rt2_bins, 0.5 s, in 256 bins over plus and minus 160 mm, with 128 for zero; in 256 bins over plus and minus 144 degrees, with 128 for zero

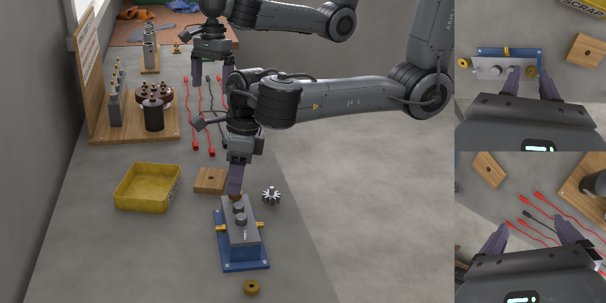R 459 -46 1030, 2 15 -99, 80 -60 -7, 94. L 393 292 949, 11 6 -99, -1 -100 -6, 40. Base. Camera 385 1055 1465, 3 -87 -50, -100 -3 0

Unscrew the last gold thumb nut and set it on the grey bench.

0 128 128 128 128 128 128 0 126 126 111 125 134 128 158 128 128 128
